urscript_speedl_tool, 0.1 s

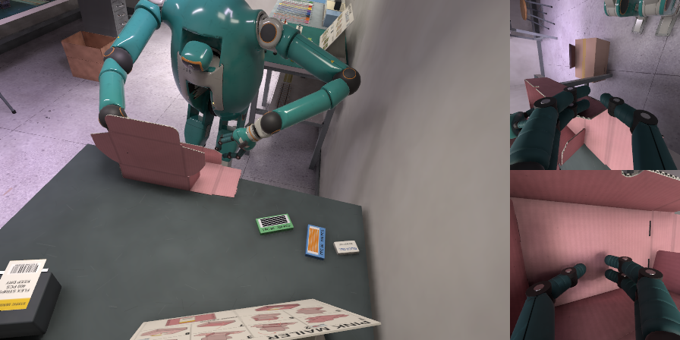R -258 731 751, 38 91 15, 92 -36 -15, 26, tips 0 -22 145, 12 22 146, -12 22 146. L -33 714 841, -66 74 15, 73 67 -12, 14, tips 0 16 146, 12 -15 146, -12 -15 147. Base. Camera 1558, 8 68 73, 99 -12 0

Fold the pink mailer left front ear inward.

speedl(in_tool([0.000, 0.000, 0.000, 0.00, 0.00, 0.00]), a=5) # right
rq_move(178) # right
set_thumb([0.000, 0.000, 0.000]) # right
set_index([0.000, 0.000, 0.000]) # right
set_middle([0.000, 0.000, 0.000]) # right
speedl(in_tool([-0.109, -0.003, -0.012, -0.09, 0.01, -0.02]), a=5) # left
rq_move(226) # left
set_thumb([0.000, 0.000, 0.000]) # left
set_index([0.000, 0.000, 0.000]) # left
set_middle([0.000, 0.000, 0.000]) # left
set_base([0.000, 0.000, 0.00])
